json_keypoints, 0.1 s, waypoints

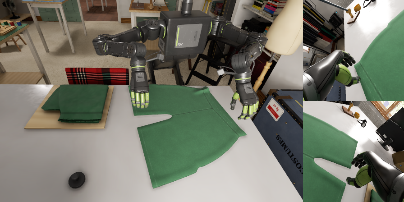R 497 -373 115, 1 0 -100, 100 -8 1, 46, tips 15 16 124, 21 77 125, 4 77 125, -12 77 122, -28 79 109. L 642 22 97, 0 1 -100, -100 1 0, 45, tips 15 -16 125, 21 -77 125, 4 -77 125, -13 -77 121, -28 -80 109. Base. Camera 1061 -499 618, -72 21 -66, 25 97 3
{"right": {"points": [496.1, -372.7, 235.3, 464.2, -370.1, 115.1, 529.7, -375.5, 115.6], "thumb": [15.3, 16.3, 124.1], "index": [21.2, 76.9, 125.2], "middle": [3.9, 77.0, 125.1], "ring": [-12.4, 77.3, 121.6], "little": [-27.9, 79.4, 109.1]}, "left": {"points": [641.9, 20.9, 216.9, 609.4, 22.5, 96.9, 674.8, 21.9, 96.9], "thumb": [14.9, -16.3, 124.5], "index": [20.8, -76.6, 125.2], "middle": [3.8, -76.7, 125.1], "ring": [-12.6, -77.5, 121.4], "little": [-27.7, -79.6, 109.1]}, "base": [0.0, 0.0, 0.000]}

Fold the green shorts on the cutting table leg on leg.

{"right": {"points": [467.9, -398.2, 234.2, 435.7, -395.8, 114.0, 501.9, -400.8, 114.5], "thumb": [15.1, 15.4, 123.9], "index": [21.3, 78.0, 125.3], "middle": [4.3, 76.3, 124.9], "ring": [-12.6, 76.9, 121.5], "little": [-27.8, 79.4, 109.1]}, "left": {"points": [635.9, -13.4, 217.1, 603.5, -9.8, 97.0, 669.4, -14.5, 97.2], "thumb": [15.0, -15.8, 124.2], "index": [20.6, -77.8, 124.9], "middle": [3.8, -76.6, 125.1], "ring": [-12.3, -76.9, 122.1]}, "base": [5.6, -3.6, 0.053]}
